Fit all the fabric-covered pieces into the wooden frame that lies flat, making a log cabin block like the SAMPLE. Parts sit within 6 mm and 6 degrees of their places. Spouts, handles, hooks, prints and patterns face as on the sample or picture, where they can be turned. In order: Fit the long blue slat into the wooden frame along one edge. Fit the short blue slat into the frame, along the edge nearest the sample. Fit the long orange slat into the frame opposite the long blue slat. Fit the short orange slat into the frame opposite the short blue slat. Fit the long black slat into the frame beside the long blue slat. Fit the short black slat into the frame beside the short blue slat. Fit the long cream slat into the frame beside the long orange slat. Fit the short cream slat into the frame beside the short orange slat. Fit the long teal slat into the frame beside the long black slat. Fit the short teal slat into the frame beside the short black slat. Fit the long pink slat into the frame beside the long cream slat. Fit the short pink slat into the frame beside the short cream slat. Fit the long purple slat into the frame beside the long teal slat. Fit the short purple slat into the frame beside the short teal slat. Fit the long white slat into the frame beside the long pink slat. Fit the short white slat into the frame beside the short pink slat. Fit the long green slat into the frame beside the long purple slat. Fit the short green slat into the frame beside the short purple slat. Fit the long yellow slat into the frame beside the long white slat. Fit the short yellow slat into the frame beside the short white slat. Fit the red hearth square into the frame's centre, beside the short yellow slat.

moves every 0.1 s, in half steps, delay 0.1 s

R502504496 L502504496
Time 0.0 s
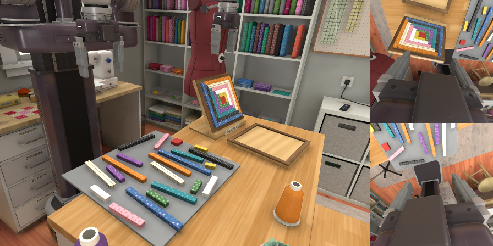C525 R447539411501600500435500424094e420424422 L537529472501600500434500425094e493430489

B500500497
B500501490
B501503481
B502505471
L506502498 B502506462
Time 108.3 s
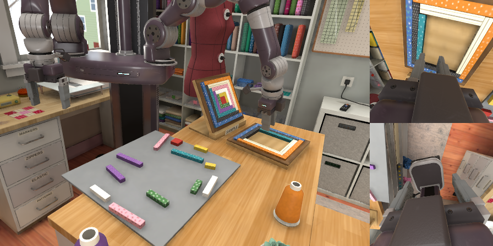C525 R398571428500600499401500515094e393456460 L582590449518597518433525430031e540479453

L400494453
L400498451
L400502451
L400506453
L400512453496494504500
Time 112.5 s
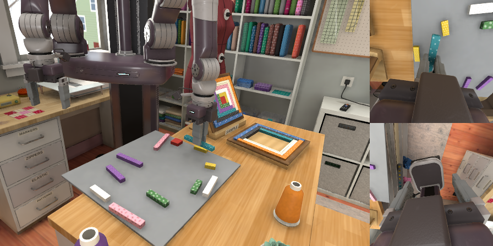C525 R398571428500600499401501515094e393456460 L519592416500600498432499427015e510471432

L555494512502536498500
L555494514500536498500
L555494516500538500500
L555496516500538500500
L555500518500536500500
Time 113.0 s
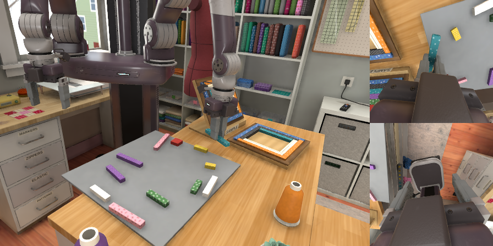C525 R398571428500600499401501515094e393456460 L533589421500600498411499455015e518470439

L554500520500536500500
L554500520498538502500
L554502522496538502500
L554504524496536502500
L552506526496536500500
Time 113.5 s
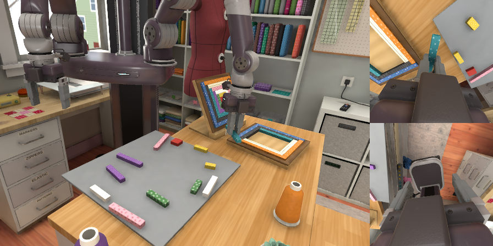C525 R398571428500600499401501515094e393456460 L547588427497600497401497489015e527471445

L550508524496538500500
L550510526496538500500
L550510528498536498500
L548512530498536498500
L548514530498538498500
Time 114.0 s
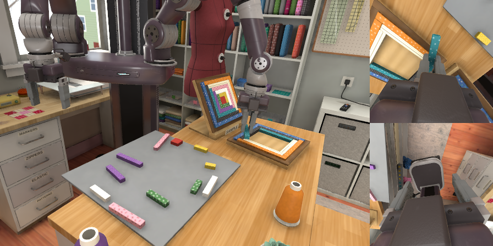C525 R398571428500600499401501515094e393456460 L561589435495600494403497523015e535474453

L549514532496538498500
L547516533496536498500
L545518533496536498500
L543518533498536498500
L534516528498530498500
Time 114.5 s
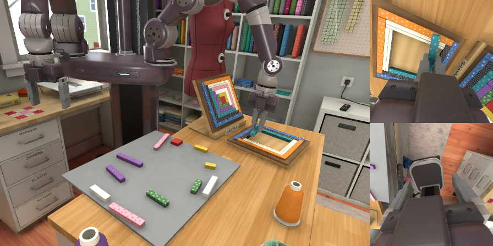C525 R398571428500600499401501515094e393456460 L573592444494600492416499555015e542480460

L525514518498522498500
L513510509
hold
hold
hold
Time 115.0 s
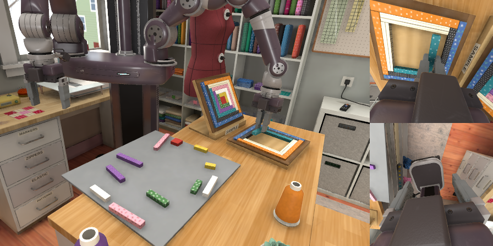C525 R398571428500600499401501515094e393456460 L578594449494599492427501568015e546483463

hold
L504506494500502502500
L505510492
L504520494
L504528498
L506522502
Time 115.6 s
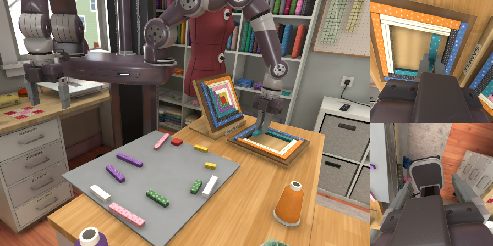C525 R398571428500600499401501515094e393456460 L578596448492599492427500569015e546484462

L506514504502500498500
L504516502510500493500
L502522498515500487500
L502520496511500489500
L502514496504500496516
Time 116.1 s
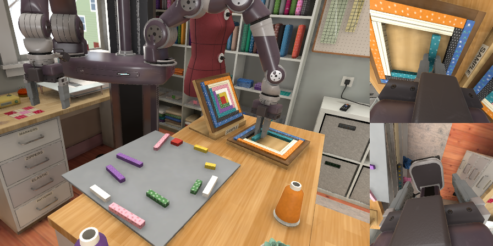C525 R398571428500600499401501515094e393456460 L578601449498600498427500569015e547487460

L502508496
hold
hold
L502502498502500502500
L502500498511500511500
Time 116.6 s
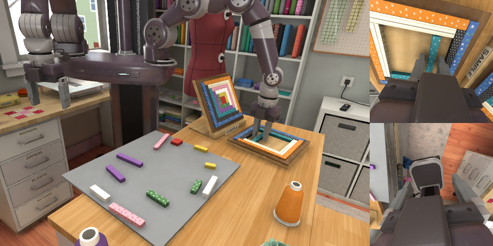C525 R398571428500600499401501515094e393456460 L578602449500600500427500569031e546488459

L504498498520502521500
L504498498524502524500
L502500500522500522500
L498502502513500513500
L494502506
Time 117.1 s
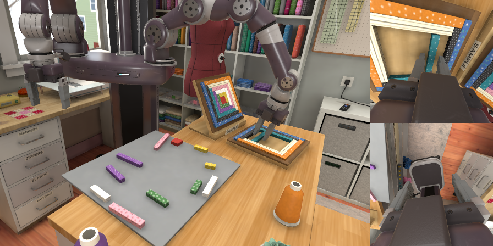C525 R398571428500600499401501515094e393456460 L578601449483597516430476567031e549494455

L489502511
L485504513
L485504513
L487504513
L491504509
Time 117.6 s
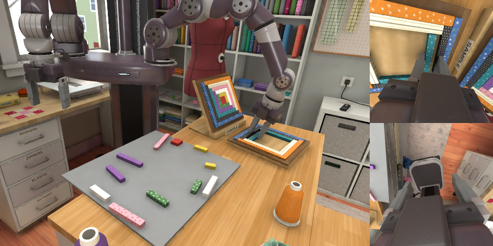C525 R398571428500600499401500515094e393456460 L574600453482597517430476567031e548492456

L494504504
hold
L502504500
hold
hold
L507500491
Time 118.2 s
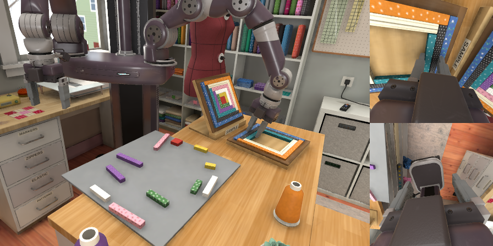C525 R398571428500600499401500515094e393456460 L573600454482597517430475567031e548491457

L513494487
L509480487
L499468488502498500497
L485470481502496498500
L470478472502494496500
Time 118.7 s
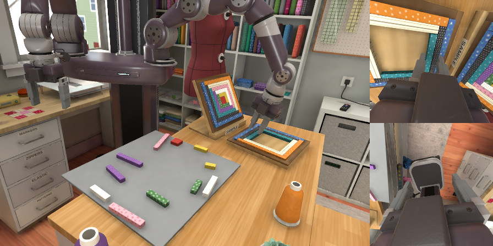C525 R398571428500600499401500515094e393456460 L573595452483597517429476566028e546488456

L445482458502492494500
L422482446501488492500
L409484443501486492500
L404488447501486492500
L402492455501486492500
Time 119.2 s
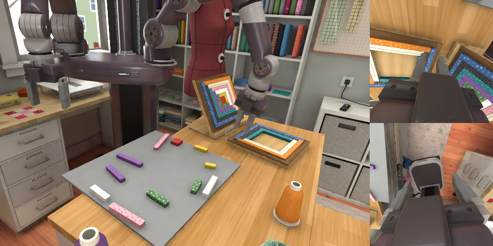C525 R398571428500600499401500515094e393456460 L554589439489598517421481559028e534477448

L397496462501486492500
L395502470501486492500
L394506476499486492500
L393510484499486492500
L391516492499486492500
